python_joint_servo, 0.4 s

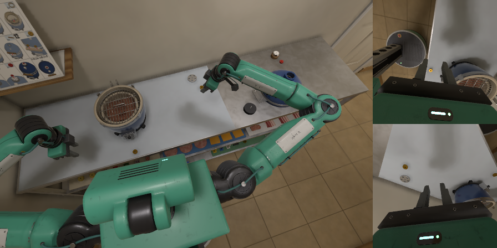R joints 112 73 -100 120 -78 73 -3, 518 -307 229, 26 30 -92, -77 64 0, 26. L joints 123 73 -99 135 -68 99 -26, 370 309 252, 0 0 -100, 100 1 0, 35. Torso joints 577. Base. Camera 45 -76 940, 40 -11 -91, -29 -96 -1
right.servo_j([1.960, 1.269, -1.744, 2.095, -1.356, 1.277, -0.047])
right.gripper.move(0.026)
left.servo_j([2.140, 1.270, -1.730, 2.361, -1.178, 1.725, -0.458])
left.gripper.move(0.035)
torso.move(0.577)
base.move(0.000, 0.000, 0.000)

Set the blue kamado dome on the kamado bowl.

right.servo_j([1.973, 1.384, -1.764, 1.925, -1.289, 1.447, -0.480])
left.servo_j([2.139, 1.269, -1.730, 2.361, -1.180, 1.725, -0.457])
